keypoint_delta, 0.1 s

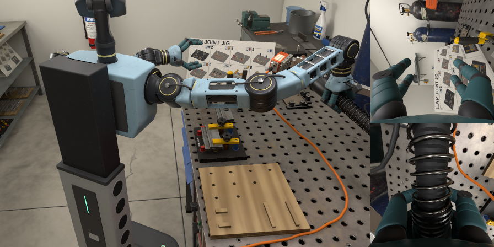R 519 564 1000, 14 99 3, -94 14 -31, 0, tips 18 -8 125, 19 6 126, -19 4 124, -19 -7 125. L 48 485 1342, 94 2 35, -1 100 -4, 79, tips 19 48 131, 19 -48 131, -19 -47 131, -19 47 131. Base. Camera 777, -1 53 85, 100 1 0

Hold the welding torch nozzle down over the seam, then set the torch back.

R512543499509498480508499481t500510495i500478485m500482487r500518488 L496499501501504499501495499t500500499i500500501m500500500r500501500 B500500500
